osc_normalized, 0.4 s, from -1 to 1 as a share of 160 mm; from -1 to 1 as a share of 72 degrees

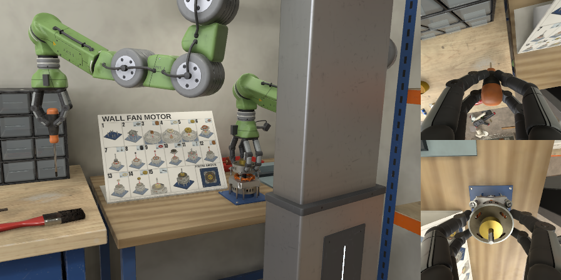R 293 -80 112, 0 0 -100, -99 13 0, 64, tips 19 -40 146, 18 40 146, -18 41 146, -18 -41 146. L 484 473 269, 0 0 -100, -38 -93 0, 7, tips 19 13 146, 18 -11 146, -18 -10 146, -18 12 146. Base. Camera -663 665 423, 83 -53 -19, -54 -84 1

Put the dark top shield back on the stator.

[-0.006, 0.001, -0.020, -0.001, 0.001, -0.007, 0.22, 0.000, 0.000, 0.000, 0.000, 0.000, 0.000, 0.000, 0.000, 0.000, 0.000, 0.000, 0.000, 0.000, 0.000, 0.000, 0.000, 0.000, 0.000, 1.00, 0.000, 0.000, 0.000, 0.000, 0.000, 0.000, 0.000, 0.000, 0.000, 0.000, 0.000, 0.000, 0.000, 0.000, 0.000]
